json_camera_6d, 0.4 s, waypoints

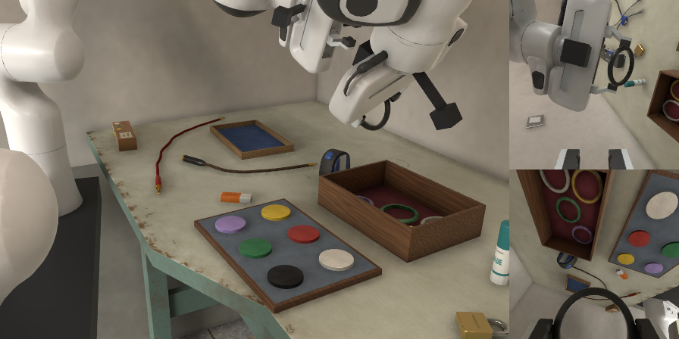R 176 -94 742, -12 55 83, -75 49 -43, 68. L 155 -222 826, 54 61 -58, -19 76 62, 24. Camera 1248, -1 -92 -39
{"right": {"position": [0.176, -0.094, 0.742], "rotation": [0.645, 0.676, -0.356, -0.755, 0.491, -0.435], "gripper": 0.068}, "left": {"position": [0.155, -0.222, 0.826], "rotation": [-0.823, 0.221, -0.524, -0.192, 0.759, 0.622], "gripper": 0.024}}

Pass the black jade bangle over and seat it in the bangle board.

{"right": {"position": [0.137, -0.044, 0.735], "rotation": [0.687, 0.462, -0.562, -0.727, 0.461, -0.509], "gripper": 0.059}, "left": {"position": [0.135, -0.238, 0.853], "rotation": [-0.826, 0.225, -0.516, -0.340, 0.532, 0.776], "gripper": 0.024}}
